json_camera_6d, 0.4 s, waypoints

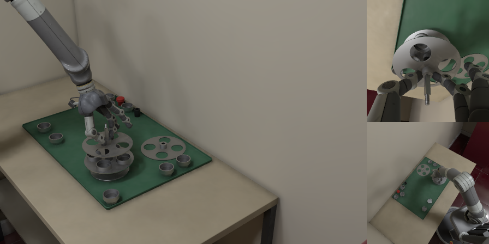R -267 50 1641, 31 89 34, 47 -46 75, 21, tips 0 -24 175, 30 95 176, 0 20 177, -30 95 176. Base. Camera 999, 0 -87 -49
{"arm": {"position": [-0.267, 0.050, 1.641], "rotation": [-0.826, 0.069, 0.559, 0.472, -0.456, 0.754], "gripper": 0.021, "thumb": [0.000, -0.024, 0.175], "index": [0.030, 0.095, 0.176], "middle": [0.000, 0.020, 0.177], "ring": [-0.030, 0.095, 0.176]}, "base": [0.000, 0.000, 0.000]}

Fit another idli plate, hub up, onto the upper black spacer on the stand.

{"arm": {"position": [-0.267, 0.057, 1.645], "rotation": [-0.826, 0.071, 0.559, 0.470, -0.459, 0.754], "gripper": 0.006, "thumb": [0.000, -0.002, 0.165], "index": [0.030, 0.095, 0.176], "middle": [0.000, -0.013, 0.161], "ring": [-0.030, 0.095, 0.176]}, "base": [0.000, 0.000, 0.000]}
